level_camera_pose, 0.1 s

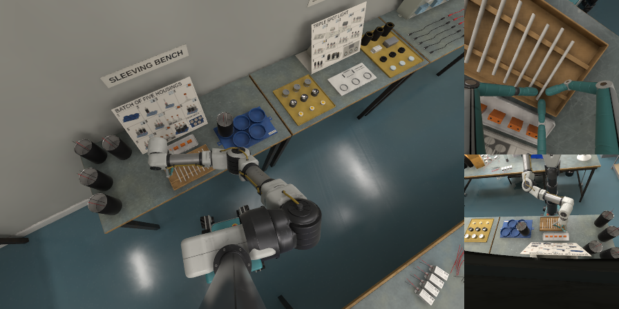R -330 1164 372, 0 100 0, -88 0 -47, 17, tips 0 -15 168, 13 8 168, -13 8 168. Base. Camera 1157, 0 93 36, 100 0 0
R417791343500600500412500453017t500500500i500500500m500500500 B500500500

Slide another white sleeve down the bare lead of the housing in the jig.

R417792343500600500412500453017
